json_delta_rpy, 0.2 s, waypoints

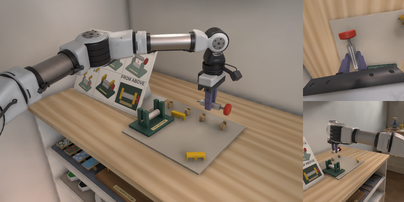R 846 -251 90, 1 0 -100, -100 3 -1, 21. Base. Camera 113 -529 520, 72 51 -47, 57 -82 -3

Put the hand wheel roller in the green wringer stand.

{"arm": {"position": {"x": -14.6, "y": 25.5, "z": 22.0}, "rotation": {"roll": 0.1, "pitch": 0.5, "yaw": 14.5}, "grip": 0.00}, "base": {"forward": -0.2, "left": 0.1, "turn_left": 0.0}}
